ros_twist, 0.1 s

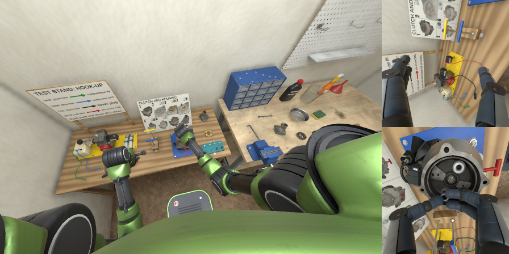R 563 -29 958, 7 9 -99, -99 9 -7, 3, tips 0 -12 129, 12 8 130, -12 8 130. L 447 247 1147, 76 5 -64, -64 -4 -76, 126, tips 0 75 145, 12 -74 147, -12 -74 147. Base. Head -12 58. Camera 100 -14 1834, 52 -11 -85, -21 -98 0

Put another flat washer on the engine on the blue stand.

right_twist: {linear: {x: 0.000, y: 0.000, z: 0.000}, angular: {x: 0.00, y: 0.00, z: 0.00}}
right_gripper: {position: 0.011}
right_thumb: {thumb_x: 0.000, thumb_y: -0.010, thumb_z: 0.001}
right_index: {index_x: 0.000, index_y: 0.025, index_z: 0.000}
right_middle: {middle_x: 0.000, middle_y: 0.024, middle_z: 0.004}
left_twist: {linear: {x: 0.000, y: 0.000, z: 0.000}, angular: {x: 0.00, y: 0.00, z: 0.00}}
left_gripper: {position: 0.126}
left_thumb: {thumb_x: 0.000, thumb_y: 0.000, thumb_z: 0.000}
left_index: {index_x: 0.000, index_y: 0.000, index_z: 0.000}
left_middle: {middle_x: 0.000, middle_y: 0.000, middle_z: 0.000}
cmd_vel: {linear: {x: 0.000, y: 0.000}, angular: {z: 0.00}}
head: {pan: 0.00, tilt: 0.00}
